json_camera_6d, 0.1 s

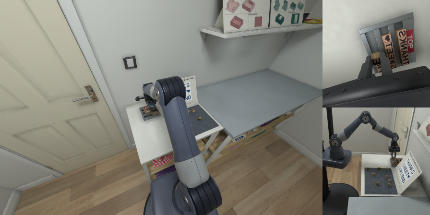R -88 24 864, -3 65 76, -39 -71 59, 21. Base. Camera 702, 0 -71 -70
{"arm": {"position": [-0.088, 0.024, 0.864], "rotation": [-0.922, 0.271, -0.276, -0.385, -0.706, 0.594], "gripper": 0.021}, "base": [0.000, 0.000, 0.000]}

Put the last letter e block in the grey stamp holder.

{"arm": {"position": [-0.087, 0.026, 0.866], "rotation": [-0.924, 0.268, -0.274, -0.382, -0.706, 0.596], "gripper": 0.000}, "base": [0.000, 0.000, 0.000]}
